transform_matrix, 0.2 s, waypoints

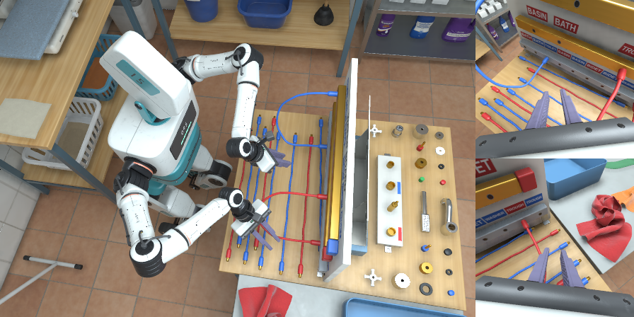R 538 -250 901, 58 -21 -79, -48 -87 -12, 28. L 501 32 970, 49 36 -80, 72 -69 13, 28. Base. Camera 607 -512 2159, -20 38 -90, 95 31 -8
right matrix: 0.662 -0.478 0.577 0.538 -0.449 -0.870 -0.206 -0.250 0.600 -0.123 -0.790 0.901; gripper: 0.028
left matrix: 0.498 0.716 0.489 0.501 0.634 -0.685 0.358 0.032 0.591 0.132 -0.796 0.970; gripper: 0.028
base: 0.000 0.000 0.000

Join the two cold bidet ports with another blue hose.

right matrix: 0.565 -0.656 0.499 0.510 -0.574 -0.748 -0.334 -0.262 0.593 -0.098 -0.800 0.886
left matrix: 0.372 0.852 0.367 0.466 0.728 -0.513 0.454 0.073 0.575 0.098 -0.812 0.940
